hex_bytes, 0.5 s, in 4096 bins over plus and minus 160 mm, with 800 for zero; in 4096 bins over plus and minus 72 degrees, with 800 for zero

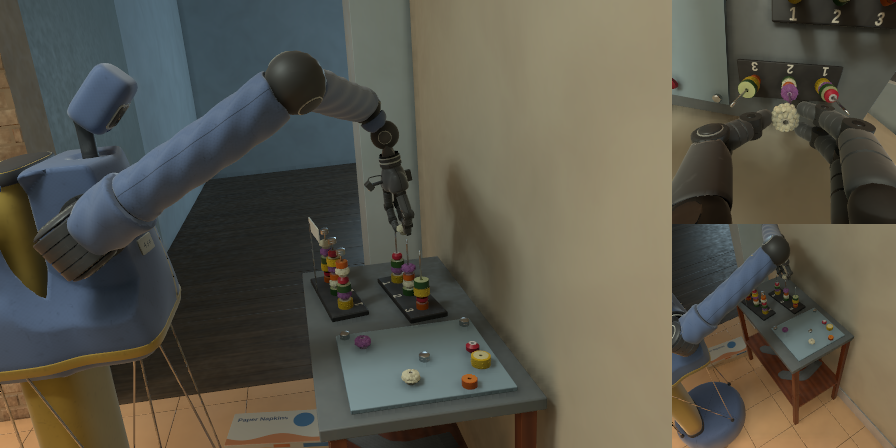R 144 501 1489, 14 99 2, -24 1 97, 30, tips 0 -27 176, 15 26 178, -15 26 177. Base. Camera 736, -3 31 95, 100 9 0

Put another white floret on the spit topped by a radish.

79DCCC81F800800800E6E800800800800800800800800800800800800
